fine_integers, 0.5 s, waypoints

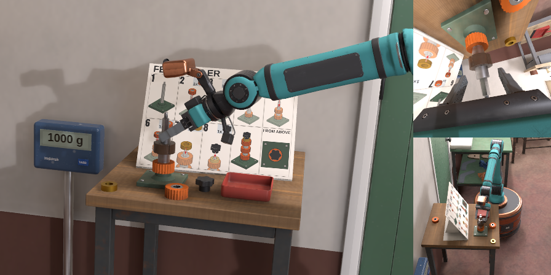R 891 180 131, 79 16 -59, -20 98 0, 70. Base. Camera -6 1515 528, 49 -83 -24, -85 -52 6
89050,17969,13095,-2253,21902,1134,6968,0,0,0

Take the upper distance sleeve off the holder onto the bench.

90500,18245,12150,-2324,21856,1169,6968,4,-44,1
